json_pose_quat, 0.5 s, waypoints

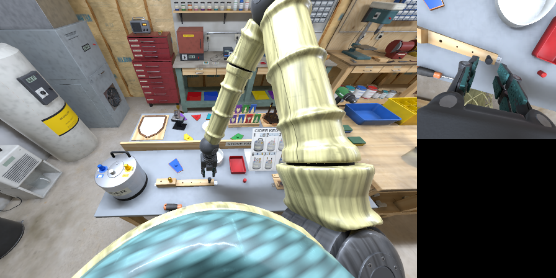R 488 -160 154, 0 1 -100, -28 -96 -1, 42. Base. Head -20 48. Camera 124 -27 860, 63 -23 -74, -34 -94 0
{"arm": {"position": [0.488, -0.160, 0.154], "rotation": [0.007, -0.990, 0.141, -0.001], "gripper": 0.042}, "base": [0.000, 0.000, 0.000], "head": [-0.348, 0.839]}

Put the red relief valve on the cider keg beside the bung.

{"arm": {"position": [0.436, -0.338, 0.095], "rotation": [0.002, -0.995, 0.096, -0.005]}, "head": [-0.346, 0.838]}
